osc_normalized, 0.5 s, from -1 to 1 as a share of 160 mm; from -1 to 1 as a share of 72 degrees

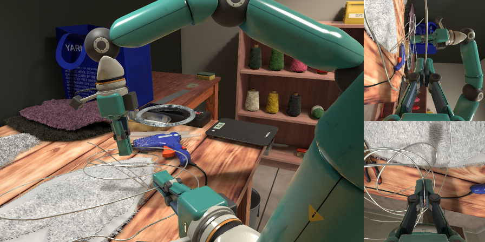R 604 -174 133, -12 12 -98, -23 -97 -9, 1. L 516 34 174, 47 -88 0, 0 0 100, 0. Camera 504 452 446, -5 -93 -37, -100 6 -2

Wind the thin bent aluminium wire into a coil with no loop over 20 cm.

[0.179, 0.215, 0.001, -0.001, -0.053, 0.430, 1.00, -0.001, 0.002, -0.002, 0.000, 0.000, 0.000, 1.00]
